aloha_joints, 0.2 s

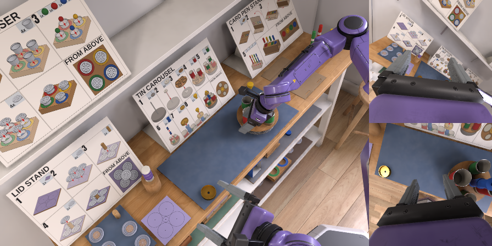R joints 116 74 60 128 43 80 43, 496 -284 172, 48 -5 -87, -10 -99 0, 61. L joints 152 77 57 130 69 41 55, 518 183 478, 83 -49 -26, -35 -83 43, 94. Torso joints 756. Camera 423 466 1173, 24 -57 -79, -97 -20 -15
[2.652, 1.343, 0.994, 2.265, 1.198, 0.723, 0.953, 1.00, 2.020, 1.289, 1.040, 2.242, 0.743, 1.396, 0.747, 0.65, 0.756]

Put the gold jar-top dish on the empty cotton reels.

[2.652, 1.344, 0.994, 2.265, 1.201, 0.722, 0.951, 1.00, 1.882, 1.072, 1.097, 2.143, 0.704, 1.295, 0.894, 0.67, 0.756]
